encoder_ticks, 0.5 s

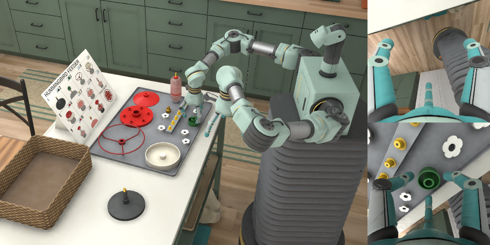R joints 92 35 -105 89 -115 90 35, 547 -201 48, 0 0 -100, -99 14 0, 68, tips 0 -42 146, 36 21 147, -36 21 147. L joints 109 36 -86 111 -112 121 -54, 430 143 264, 0 0 -100, 0 -100 0, 142, tips 0 82 147, 71 -41 147, -71 -41 147. Torso joints 329. Base. Camera 580 1482 1362, 1 -78 -63, -100 -2 1
3091,2443,851,3056,741,3071,2443,68,0,-42,146,36,21,147,-36,21,147,3285,2453,1064,3315,775,3421,1437,142,0,82,147,71,-41,147,-71,-41,147,329,0,0,2048

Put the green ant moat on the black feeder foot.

3066,2439,849,3045,731,3051,2450,68,0,-42,146,37,21,147,-37,21,147,3285,2453,1064,3315,775,3421,1437,142,0,82,147,71,-41,147,-71,-41,147,329,0,0,2048
